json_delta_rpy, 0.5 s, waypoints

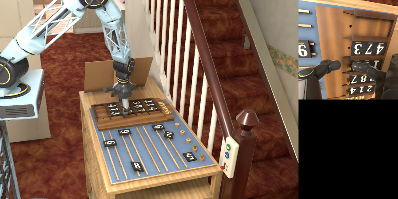R 563 164 72, -1 15 -99, -12 98 15, 28, tips 0 -32 157, 30 123 158, 0 20 158, -30 123 159. Camera 387 -1372 936, 18 87 -46, 98 -19 3

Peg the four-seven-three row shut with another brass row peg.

{"arm": {"position": {"x": 122.2, "y": -136.1, "z": 0.7}, "rotation": {"roll": -1.9, "pitch": 0.2, "yaw": 0.1}, "grip": 0.13, "thumb": {"thumb_x": 0.0, "thumb_y": 7.5, "thumb_z": 0.1}, "index": {"index_x": 0.0, "index_y": 1.8, "index_z": -1.8}, "middle": {"middle_x": 0.0, "middle_y": -2.7, "middle_z": 1.1}, "ring": {"ring_x": 0.0, "ring_y": 2.8, "ring_z": -1.9}}}
